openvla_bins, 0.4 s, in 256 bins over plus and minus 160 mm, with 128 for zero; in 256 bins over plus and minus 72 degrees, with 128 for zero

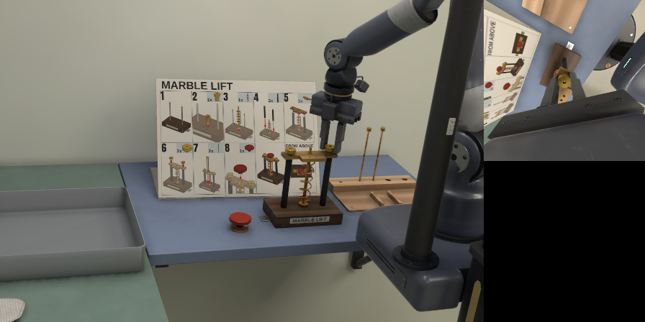R 210 -36 1749, -9 92 38, 85 27 -46, 25. Base. Camera 805, 9 -92 -38

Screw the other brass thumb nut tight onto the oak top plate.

128 128 128 124 176 148 43 128 128 128
